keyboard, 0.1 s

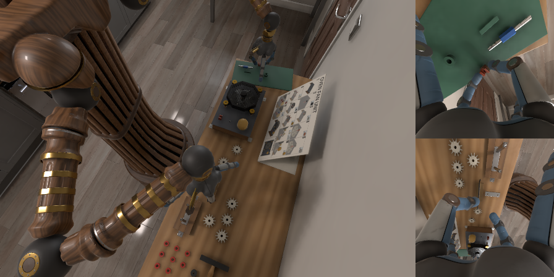R -34 801 170, 0 100 0, -49 0 87, 40, tips 0 -30 179, 144 0 159, 0 30 179, -146 0 157. L 304 1029 968, 0 100 0, -100 0 10, 28, tips 0 24 179, 146 0 158, 0 -24 179, -146 0 158. Base. Camera 1938, -2 91 41, 100 2 0

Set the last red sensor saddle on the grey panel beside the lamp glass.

R> x1 L> x5 thumb 0 -2 0 middle 0 3 0
